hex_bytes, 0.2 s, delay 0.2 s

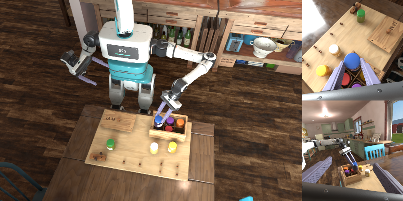R -282 949 944, 88 7 -47, -47 25 -85, 128. L 82 1140 761, -41 86 -29, -58 0 82, 47. Base. Camera 1325, 2 79 62, 100 -2 0

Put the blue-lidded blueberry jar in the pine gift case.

800800800800800800000800800800800800800B5F800800800
